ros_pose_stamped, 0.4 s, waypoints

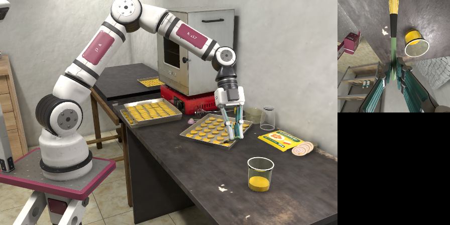R 460 -527 185, -47 -26 -84, 49 -87 0, 12. Camera -463 -666 619, 87 34 -36, 35 -94 -3
pose: {position: {x: 0.4597, y: -0.5275, z: 0.1852}, orientation: {x: 0.929, y: 0.243, z: -0.271, w: 0.069}}
gripper: {position: 0.0122}

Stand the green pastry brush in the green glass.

pose: {position: {x: 0.4509, y: -0.5908, z: 0.2246}, orientation: {x: 0.832, y: 0.385, z: -0.363, w: 0.165}}
gripper: {position: 0.0001}
